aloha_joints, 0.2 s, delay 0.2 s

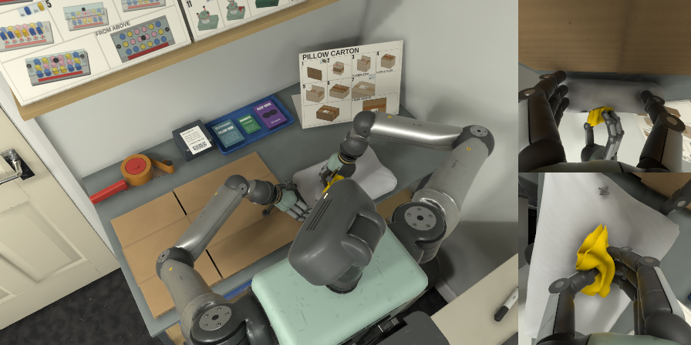R joints 80 73 -89 120 -75 -6 109, 439 -334 71, 9 12 -99, 89 44 13, 11, tips 0 -13 143, 23 11 146, 0 16 146, -23 10 145. L joints 51 10 -69 88 -58 -15 -41, 441 -213 38, -7 -71 -71, 100 -8 -1, 110, tips 0 65 144, 23 -63 147, 0 -63 147, -23 -63 146. Torso joints 740. Camera -99 259 1258, 49 -27 -83, -48 -88 1
[0.883, 0.166, -1.203, 1.534, -1.014, -0.260, -0.710, 0.87, 0.000, 0.065, 0.144, 0.023, -0.063, 0.147, 0.000, -0.063, 0.147, -0.023, -0.063, 0.146, 1.392, 1.269, -1.550, 2.087, -1.315, -0.108, 1.902, 0.09, 0.000, -0.013, 0.143, 0.023, 0.011, 0.146, 0.000, 0.016, 0.146, -0.023, 0.010, 0.145, 0.740]

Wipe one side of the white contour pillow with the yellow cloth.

[0.883, 0.164, -1.204, 1.534, -1.010, -0.266, -0.710, 0.87, 0.000, 0.064, 0.145, 0.023, -0.063, 0.147, 0.000, -0.064, 0.147, -0.023, -0.061, 0.147, 1.438, 1.273, -1.506, 2.186, -1.392, -0.067, 1.608, 0.00, 0.000, 0.007, 0.133, 0.023, 0.001, 0.141, 0.000, 0.003, 0.142, -0.023, 0.001, 0.141, 0.740]
